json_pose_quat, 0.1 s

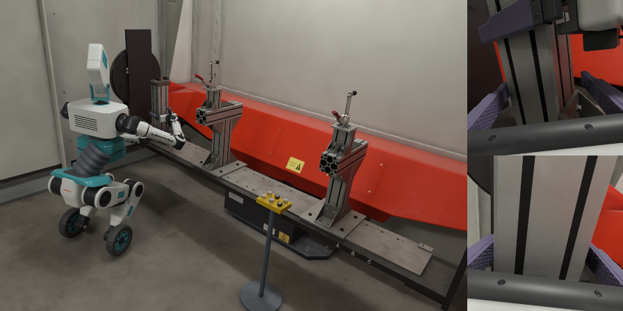R 631 -28 220, 49 87 -1, 87 -49 0, 128. L 586 -66 127, 99 15 8, 15 -99 0, 128. Base. Camera -1538 -1502 1043, 85 33 -41, 39 -92 7
{"right": {"position": [0.631, -0.028, 0.220], "rotation": [0.353, -0.613, -0.358, -0.609], "gripper": 0.128}, "left": {"position": [0.586, -0.066, 0.127], "rotation": [0.054, -0.678, -0.050, -0.731], "gripper": 0.128}, "base": [0.000, 0.000, 0.000]}

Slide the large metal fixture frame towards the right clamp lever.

{"right": {"position": [0.660, -0.056, 0.221], "rotation": [0.326, -0.626, -0.330, -0.627]}, "left": {"position": [0.587, -0.093, 0.129], "rotation": [0.024, -0.680, -0.023, -0.733]}, "base": [0.000, 0.000, 0.001]}
